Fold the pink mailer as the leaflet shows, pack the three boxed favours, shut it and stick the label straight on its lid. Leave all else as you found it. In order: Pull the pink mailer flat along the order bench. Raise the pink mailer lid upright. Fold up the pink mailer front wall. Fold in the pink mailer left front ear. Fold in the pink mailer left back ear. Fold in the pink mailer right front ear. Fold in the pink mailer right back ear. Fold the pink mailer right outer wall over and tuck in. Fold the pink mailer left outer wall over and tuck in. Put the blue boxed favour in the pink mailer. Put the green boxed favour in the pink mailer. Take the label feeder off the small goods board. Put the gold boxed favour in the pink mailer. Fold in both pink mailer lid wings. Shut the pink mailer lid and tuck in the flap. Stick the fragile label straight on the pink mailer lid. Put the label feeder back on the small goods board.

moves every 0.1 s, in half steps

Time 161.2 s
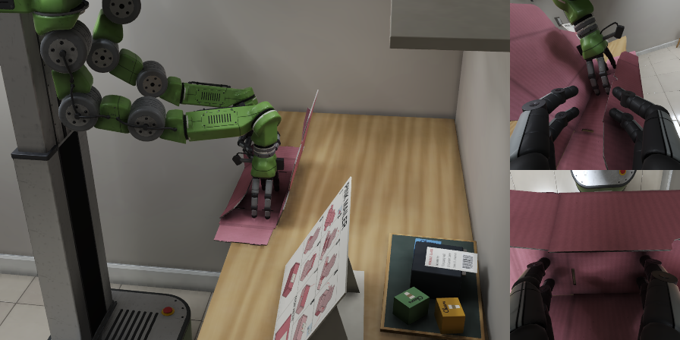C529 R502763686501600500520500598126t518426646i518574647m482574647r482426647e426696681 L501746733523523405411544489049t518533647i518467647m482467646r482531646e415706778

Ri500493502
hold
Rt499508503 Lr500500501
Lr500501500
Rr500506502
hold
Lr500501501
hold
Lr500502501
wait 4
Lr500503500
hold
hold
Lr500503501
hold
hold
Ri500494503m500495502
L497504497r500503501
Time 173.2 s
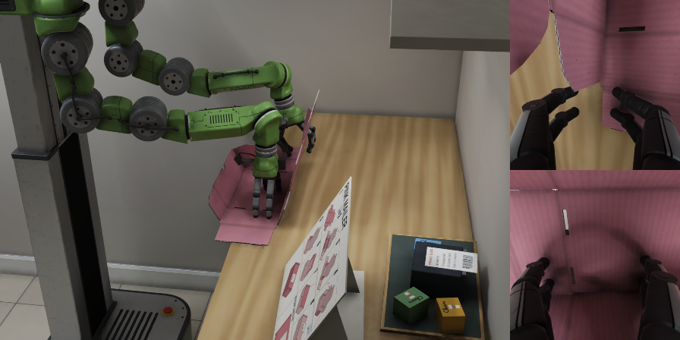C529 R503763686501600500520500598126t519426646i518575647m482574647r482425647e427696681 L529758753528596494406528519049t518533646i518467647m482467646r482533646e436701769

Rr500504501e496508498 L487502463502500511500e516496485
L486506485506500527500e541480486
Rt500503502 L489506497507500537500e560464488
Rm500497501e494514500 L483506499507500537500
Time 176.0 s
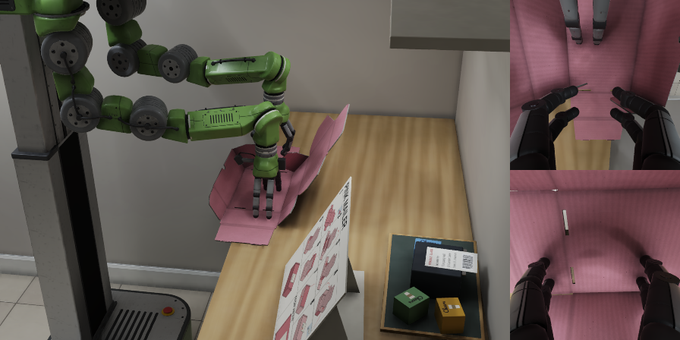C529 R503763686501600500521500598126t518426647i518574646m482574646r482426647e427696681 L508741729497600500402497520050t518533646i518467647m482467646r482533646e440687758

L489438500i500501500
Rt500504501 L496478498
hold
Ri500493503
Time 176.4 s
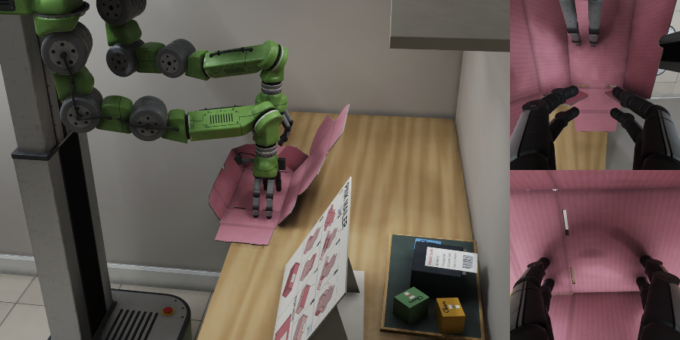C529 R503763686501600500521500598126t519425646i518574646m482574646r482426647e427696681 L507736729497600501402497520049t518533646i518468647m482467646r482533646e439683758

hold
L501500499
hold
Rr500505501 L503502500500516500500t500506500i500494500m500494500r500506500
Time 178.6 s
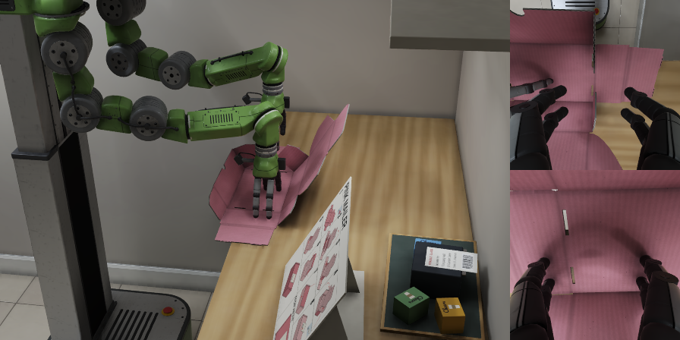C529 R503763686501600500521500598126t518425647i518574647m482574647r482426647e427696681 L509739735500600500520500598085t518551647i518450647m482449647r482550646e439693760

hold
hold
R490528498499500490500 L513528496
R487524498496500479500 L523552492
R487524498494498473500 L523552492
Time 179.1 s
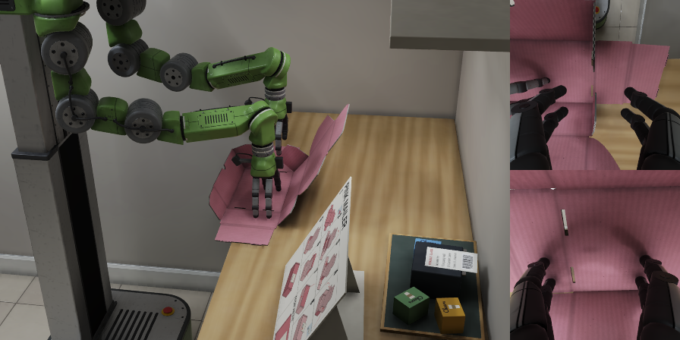C529 R503763686506600499521500598126t518425647i518574647m482573647r482427647e422698681 L511742734500600500520500598085t518551647i518450647m482449647r482550646e441695760

R487522498495498474500t500504501i500492503m500499500r500500499 L517534495
R490524498498498483500m500503499r500497499 L507518499
R492526497499498493500 Le504522499
Rm500503499r500497499
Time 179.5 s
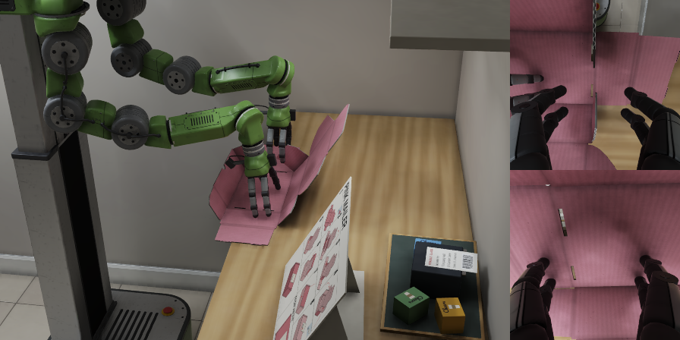C529 R503762686520598496520500598126t518425646i518574647m482572648r482428647e414702681 L513749734500600500520500598085t518551647i518450647m482449647r482550646e442697760

Re492508500 L501500499e501514499
Ri500491503m500501499
hold
Lm500510500r500491500
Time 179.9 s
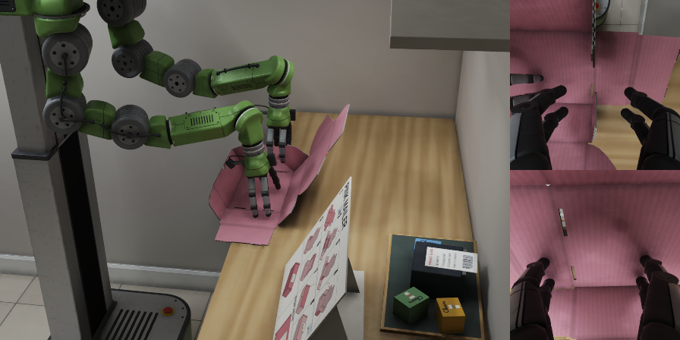C529 R503762686520598496520500598126t519425646i518574646m482574647r482426647e414702681 L514748734500600500520500598085t518551647i518450647m482449647r482550646e442699759

Lm500517500r500484500
Rt499505502 Lm500518500r500483500
Lm500518498r500482498
Lm500518497r500482497
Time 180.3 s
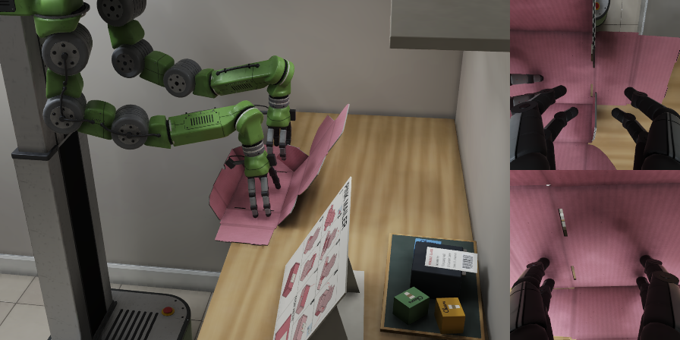C529 R503762686520598496521500598126t518425646i518574646m482574647r482426647e414701681 L513748734500600500520500598085t518551647i518450647m482466647r482535646e442699759

Lm500518496r500482496
Rt500506503 Lm500516496r500485496
Lm500515496r500486496
Ri500490504 Lm500513496r500487497
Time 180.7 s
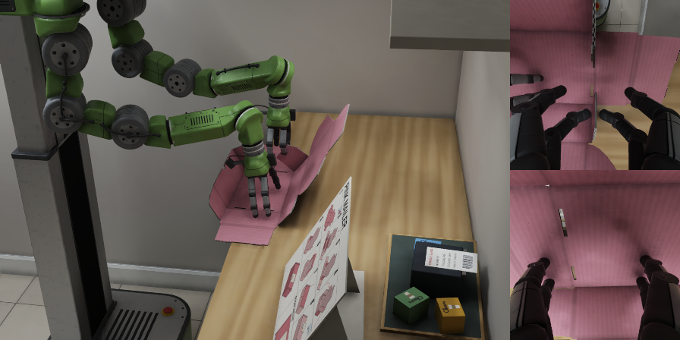C529 R503762686520598496521500598126t518425647i518574646m482574647r482426647e414701681 L513748734500600500520500598085t518551647i518450647m482489642r482513641e442699759

Rt500506502 Lm500513496r500488497
Lm500513495r500488496
Lm500513494r500487495
hold
L499502499
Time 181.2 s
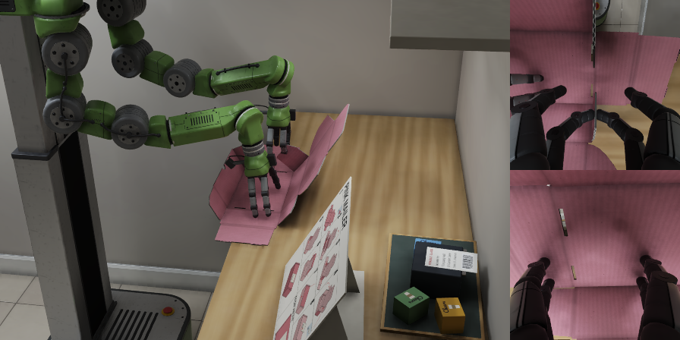C529 R503762686520598496520500598126t519426647i518575647m482574647r482426647e414701681 L513748734500600500520500598085t518551647i518450647m482494641r482508642e442699759

L489506500
L480512502
L474516505
Ri500489503 L473520503
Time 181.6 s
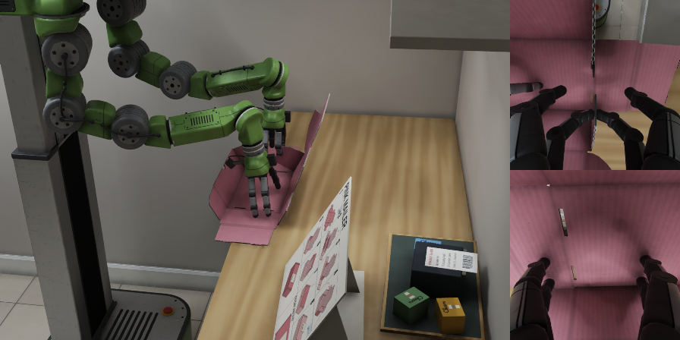C529 R503762686520598496520500598126t519426647i518575647m482574647r482426647e414701681 L510750735501600500520500598085t518551647i518450647m482494641r482508642e439701761

L476522504
L479524504
Rt499506502 L480524502
L482526501
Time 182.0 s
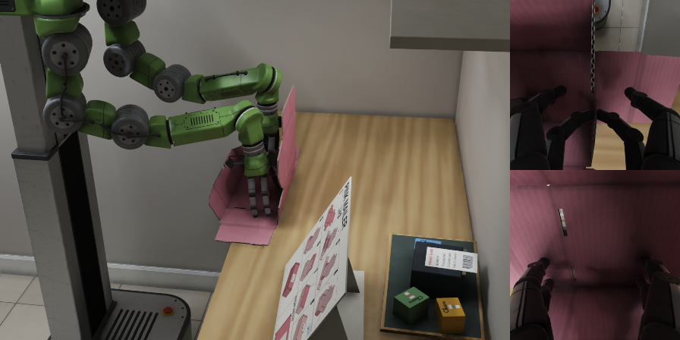C529 R503762686520598496520500598126t519425646i518574646m482574647r482426647e414701681 L505755736501600500520500598085t518551647i518450647m482494641r482508642e434704762

L489518500
hold
hold
hold
Ri500488504 Lt500478500i500518500
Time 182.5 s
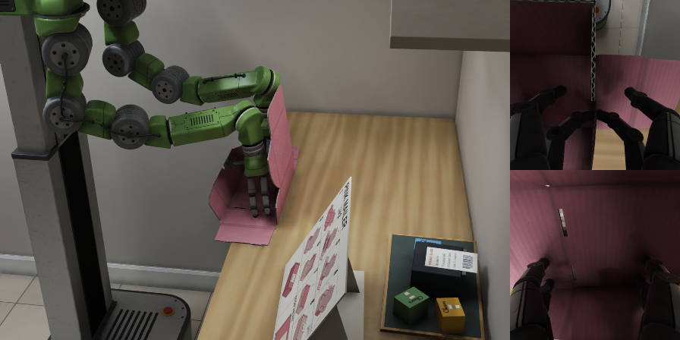C529 R503762686520598496521500598126t518425646i518574646m482574647r482426647e414701681 L503757736500600500520500598085t518551647i518450647m482494641r482508642e432705763

Lt500478502i500514501
Lt500472498i500519499
Rt500506503i500488505 Lt500474496i500518497
Lt500475494i500518496
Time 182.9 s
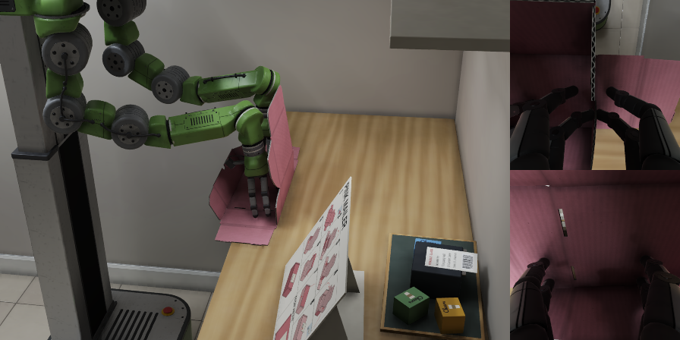C529 R503762686520598496521500598126t518425646i518574646m482574647r482426647e414701681 L503757736500600500520500598032t518519646i518471646m482494641r482508642e432705763

Lt500477494i500518495
Lt500484494i500515495
Rt500506502 Li500514496
L501500499
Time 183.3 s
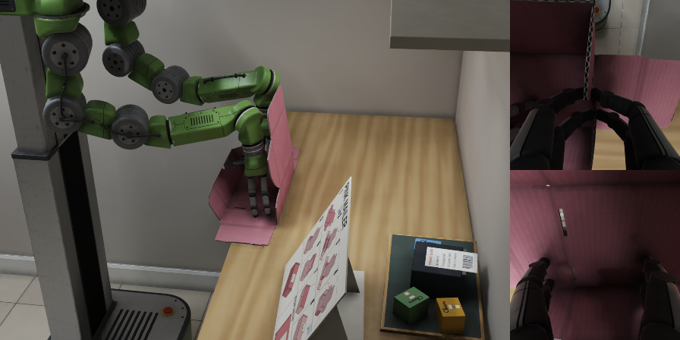C529 R503762686520598496521500598126t518426647i518574647m482574647r482426647e414701681 L503757736500600500520500598000t518500641i518485643m482494641r482508642e432705763

hold
hold
Ri500488503
L501506499
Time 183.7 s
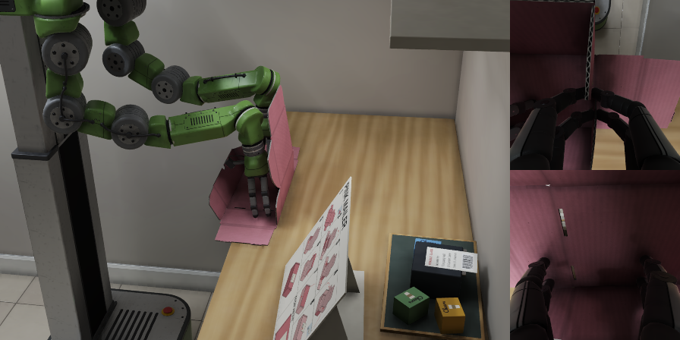C529 R503762686520598496520500598126t518426647i518574647m482574647r482426647e414701681 L504757736500600500520500598000t518500641i518486643m482494641r482508642e432705763

Rt500505501 L503514497
L504520499
L504526499
R494526497 L506532497
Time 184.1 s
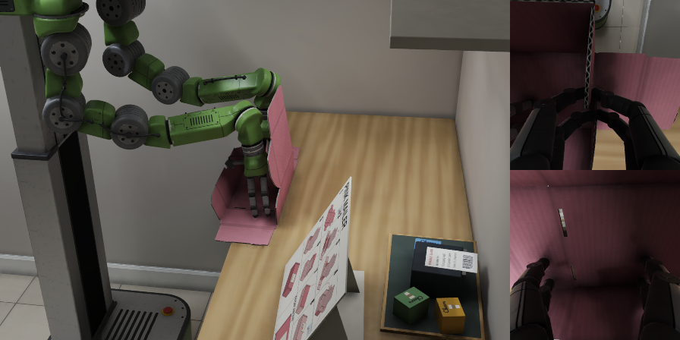C529 R503762686521598496521500598126t518425646i518574646m482574647r482426647e414702681 L504759736501600500520500598000t518500641i518486643m482494640r482508642e433705762

L503534497
L500532494
Rt500506503 L499530493
R493520498i500488505 L496530490
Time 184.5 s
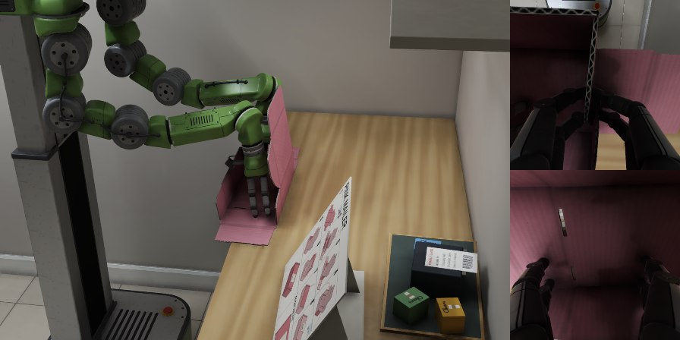C529 R503762686521598496520500598126t518425646i518574646m482574647r482426647e414702681 L505762735501600500520500598000t518500641i518486643m482495640r482509642e433706762

R492512497t500507503 L496528487
R489496497 L493526487500502497500
R487474498500500503500 L493520490498502489500
R484464483501500504500i500491502 L492520494495500480500i500507498
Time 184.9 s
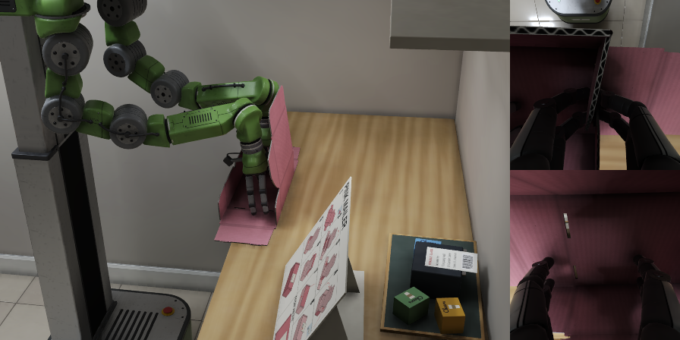C529 R501759686519598496520500598117t518431649i518564651m482574647r482426647e413701681 L505763733507600499520500598000t518501641i518487642m482496640r482510642e431708762

R475470453501498507500t500497499i500503498 L490520495494500473500r500487495
R464488421501500510500t500495498i500509496 L492522497494500470500
R460496405502500511500i500510497e484504474 L492524497495500472500e459522514
R459500401502498511500i500507498 L492524497496500479500
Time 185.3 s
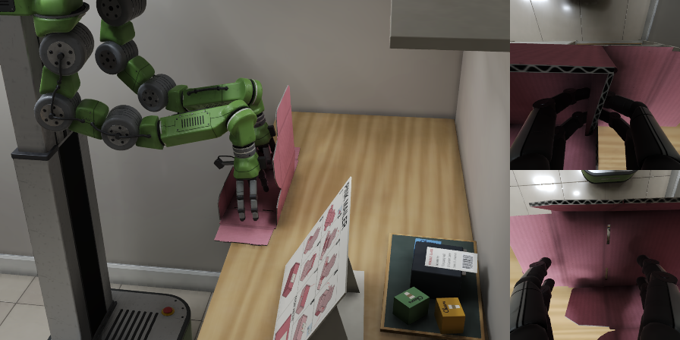C529 R494756673513599498520500598126t518427647i518570648m482574646r482426647e410700677 L505763733523597495521500598000t518501640i518487641m482496640r482510643e421713766

R459502401504494513500 Li500504500
R459504401505490514500
R456508401507482516500
R455510402507478516500 Le487518504
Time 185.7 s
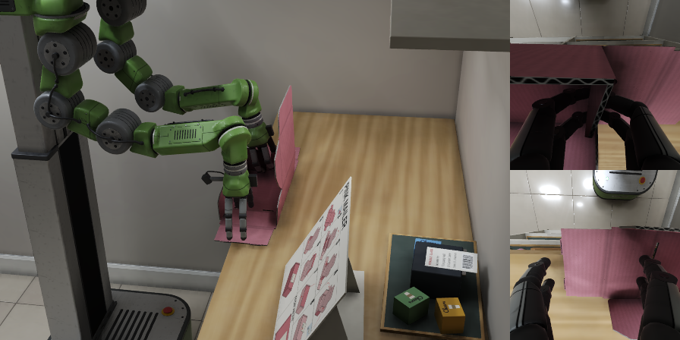C529 R485757652504600503512497599126t518426647i518574647m482574646r482426647e409699671 L505763733528596495521500598000t518500640i518487640m482496640r482510643e418713767

R453510404507478516500
R443508428504482513500
R425504469501490507500
R416502505500496503500
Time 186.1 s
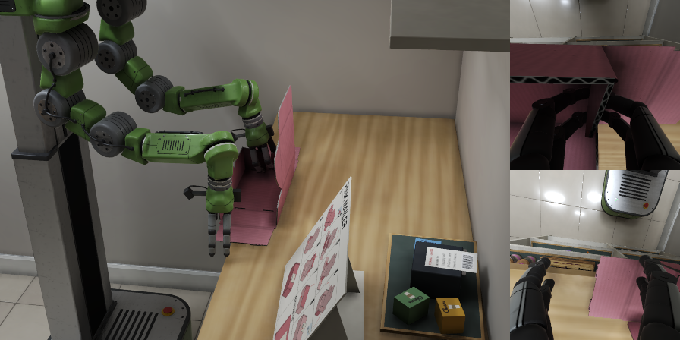C529 R470758638496600507500493600126t518426647i518574647m482574646r482426647e406699667 L505763733527596495521499598000t518501640i518487640m482496640r482510643e418714767

R424500519 L496526498497498497500
R449500515
R479502506 L494526497
R497502500
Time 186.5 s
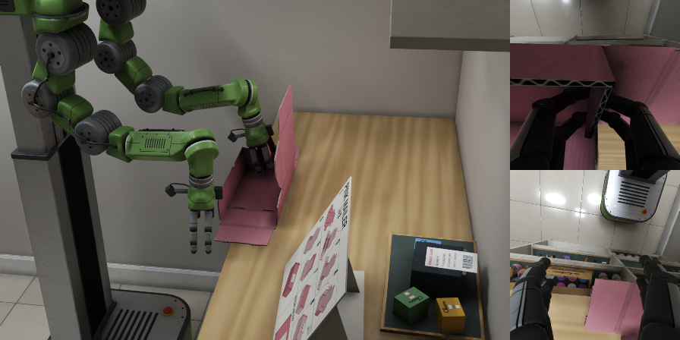C529 R461758641496600506500494600126t518426647i518574647m482574646r482426647e395700671 L505763733528596494521500598000t518500640i518487640m482496640r482510643e418714767

hold
hold
hold
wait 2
R503502500
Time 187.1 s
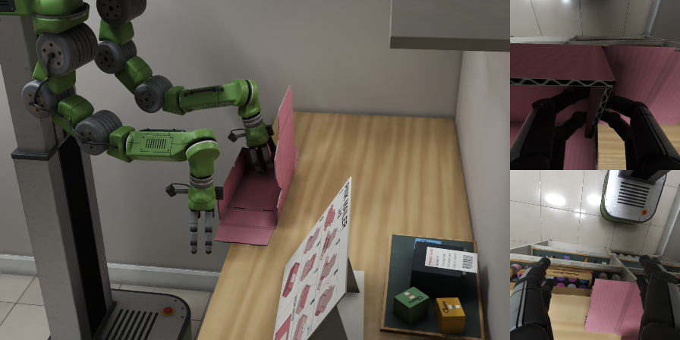C529 R461758641495600506500494600126t518426647i518574647m482574646r482426647e396700671 L505763733528596494521500598000t518500640i518487640m482496640r482510643e418714767

R506504500
hold
hold
hold
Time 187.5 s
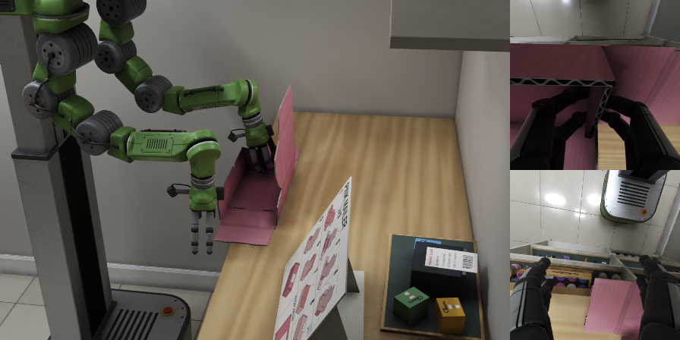C529 R461759641495600506500494600126t518426647i518574647m482574646r482426647e396700671 L505763733528596494521500598000t518500640i518487640m482496640r482510643e418714767

R505502531
R511502561
R528500556500504500500
R547498530500510497500
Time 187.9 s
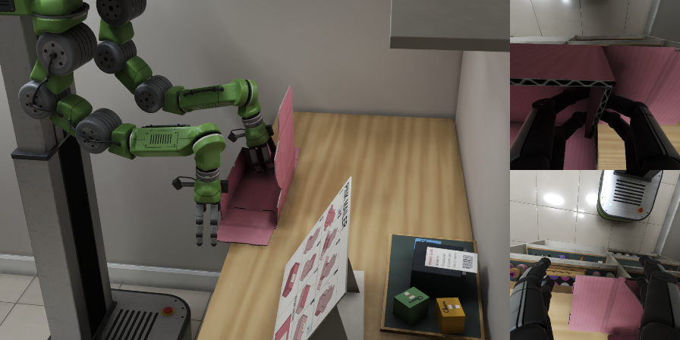C529 R465758650495600506502494600126t518426647i518574647m482574647r482426647e395700673 L505763733528596494521500598000t518500640i518487640m482496640r482510643e418714767

R565500516500518494500
R572502518499522493500
R568502532499524493500
R561500547499520496500
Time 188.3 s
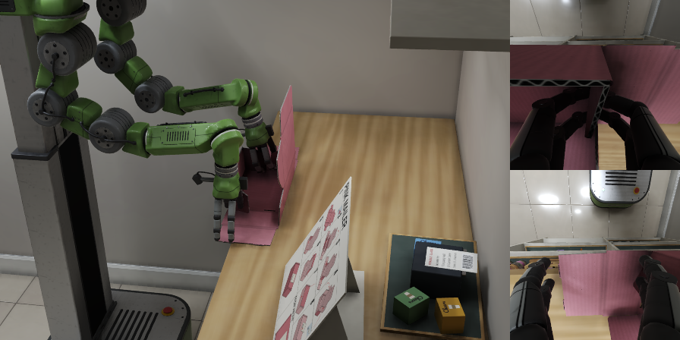C529 R479759656500600505517495598126t518426647i518574647m482573647r482426647e404699672 L505763733528596494521500598000t518500640i518487640m482496640r482510643e418714767

R553500557500512497500
R545500562500506497500
R518502568
R491500569i500504498
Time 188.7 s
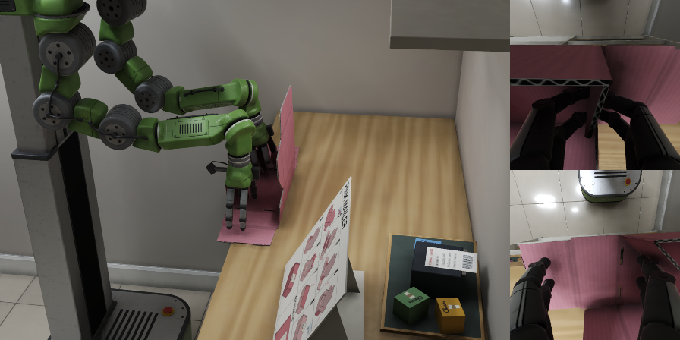C529 R486759667501600505521495598126t518426647i518571648m482574647r482426647e409698674 L505763733528596494521500598000t518500640i518487640m482496640r482510643e418714767

R480500549i500505498
R482500525
R491500508501500501500i500504498
hold
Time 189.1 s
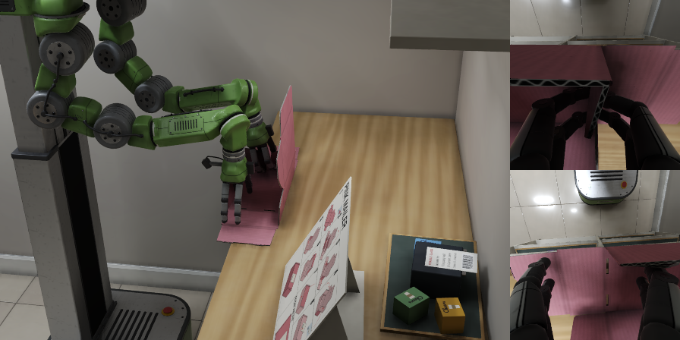C529 R483758675501600505521495598126t518426647i518575646m482574647r482426647e405698676 L505763733528596494521500598000t518500640i518487640m482496640r482510643e418714767

hold
R503502494
R516502474i500501500
R526502448
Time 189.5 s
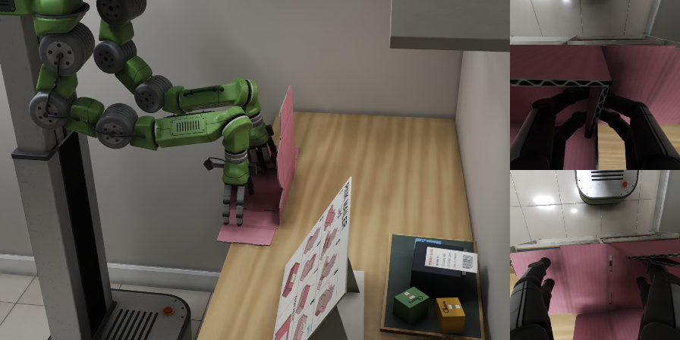C529 R485759671501600505521495598126t518426647i518577645m482574647r482426647e407698676 L505763733528596494521500598000t518500640i518487640m482496640r482510643e418714767

R508500427i500499501
R483500415
R482500407500506500500i500498501
R496500405499512499500
